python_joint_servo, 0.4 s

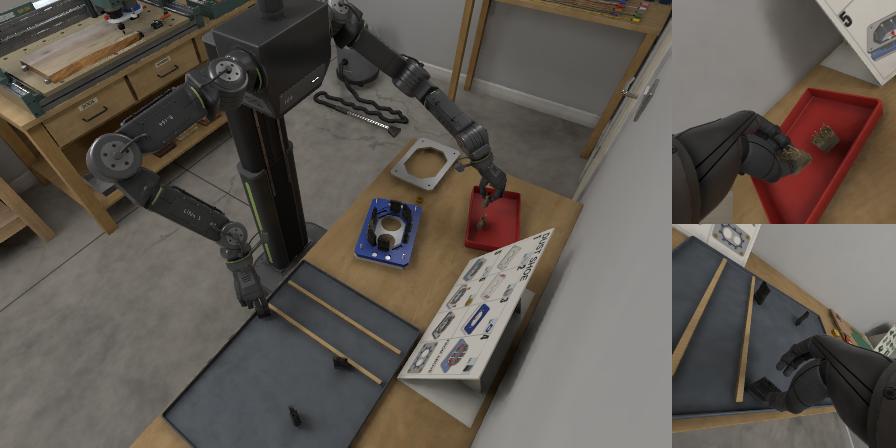R joints 60 96 -113 118 5 -41 108, 324 -472 938, 0 0 -100, 86 -51 0, 30, tips 13 18 105, 20 60 105, 5 61 106, -8 34 56, -18 33 50. L joints 47 25 -53 63 29 -52 35, 658 192 937, 0 0 -100, -100 0 0, 5, tips 12 -29 104, 20 -47 105, 4 -46 105, -9 -36 47, -18 -35 43. Torso joints 885. Base. Camera 823 -736 1873, -41 48 -78, 80 59 -5
right.servo_j([1.040, 1.670, -1.966, 2.060, 0.088, -0.714, 1.890])
right.gripper.move(0.030)
right.move_thumb(0.013, 0.018, 0.105)
right.move_index(0.020, 0.060, 0.105)
right.move_middle(0.005, 0.061, 0.106)
right.move_ring(-0.008, 0.034, 0.056)
right.move_little(-0.018, 0.033, 0.050)
left.servo_j([0.814, 0.432, -0.918, 1.101, 0.503, -0.913, 0.611])
left.gripper.move(0.005)
left.move_thumb(0.012, -0.029, 0.104)
left.move_index(0.020, -0.047, 0.105)
left.move_middle(0.004, -0.046, 0.105)
left.move_ring(-0.009, -0.036, 0.047)
left.move_little(-0.018, -0.035, 0.043)
torso.move(0.885)
base.move(0.000, 0.000, 0.000)

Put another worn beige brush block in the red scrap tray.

right.move_little(-0.018, 0.034, 0.050)
left.servo_j([0.800, 0.372, -0.926, 0.930, 0.488, -0.780, 0.573])
left.gripper.move(0.000)
left.move_thumb(0.012, -0.038, 0.101)
left.move_index(0.019, -0.044, 0.104)
left.move_middle(0.004, -0.040, 0.103)
left.move_little(-0.018, -0.035, 0.042)
